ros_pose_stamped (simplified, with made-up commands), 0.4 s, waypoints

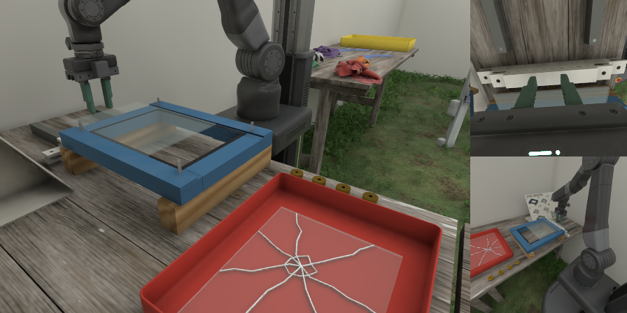R 503 -206 98, 0 0 -100, -100 1 0, 38. Base. Camera 904 496 336, -73 -51 -46, -58 82 1
pose: {position: {x: 0.5026, y: -0.2064, z: 0.0977}, orientation: {x: -0.702, y: 0.712, z: -0.001, w: 0.002}}
gripper: {position: 0.0378}
base: {forward: 0.0000, left: 0.0000, turn_left: 0.000}

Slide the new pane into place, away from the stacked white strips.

pose: {position: {x: 0.5021, y: -0.1769, z: 0.0970}, orientation: {x: -0.702, y: 0.712, z: -0.001, w: 0.002}}
base: {forward: 0.0000, left: 0.0001, turn_left: 0.000}
